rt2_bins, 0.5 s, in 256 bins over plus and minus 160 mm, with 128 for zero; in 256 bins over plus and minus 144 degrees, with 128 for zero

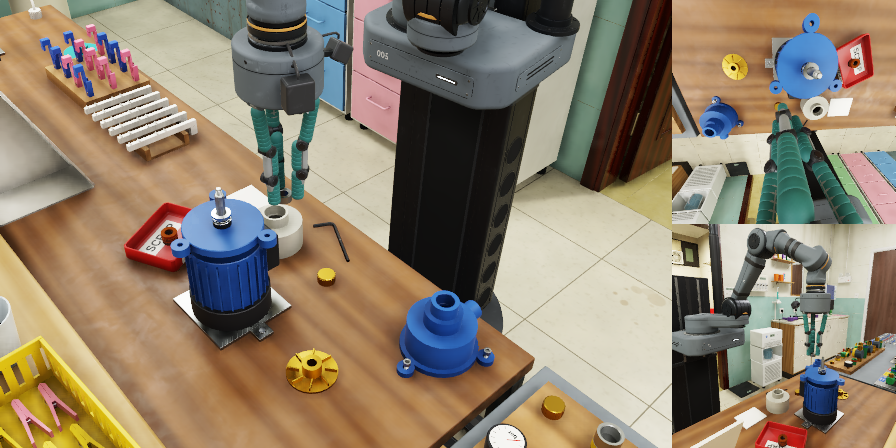R 555 128 200, 1 0 -100, 56 -83 0, 20. Base. Camera 1048 639 732, -58 -50 -64, -66 75 1

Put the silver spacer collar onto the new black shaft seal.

0 170 93 154 128 128 128 225 128 128 128
